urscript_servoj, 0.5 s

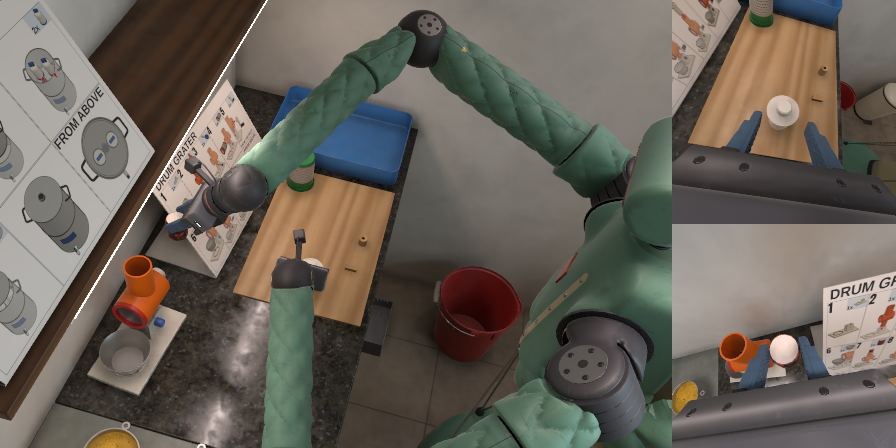R joints 108 11 -111 89 -118 62 -96, 919 165 300, 69 9 -72, 12 -99 0, 41. L joints 53 46 -64 119 80 -58 -18, 671 32 125, 11 -69 -72, -99 -16 0, 60. Torso joints 640. Camera 356 923 1389, 19 -63 -76, -91 -40 10
servoj([1.8866, 0.1840, -1.9287, 1.5559, -2.0596, 1.0748, -1.6673]) # right
rq_move(159) # right
servoj([0.9334, 0.8005, -1.1096, 2.0816, 1.3951, -1.0074, -0.3192]) # left
rq_move(115) # left
set_torso([0.640])

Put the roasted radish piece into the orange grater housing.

servoj([1.8572, 0.0390, -1.8820, 1.3613, -2.0101, 1.0024, -1.8223]) # right
rq_move(163) # right
servoj([0.9260, 0.7732, -1.1185, 2.0721, 1.3617, -0.9967, -0.2927]) # left
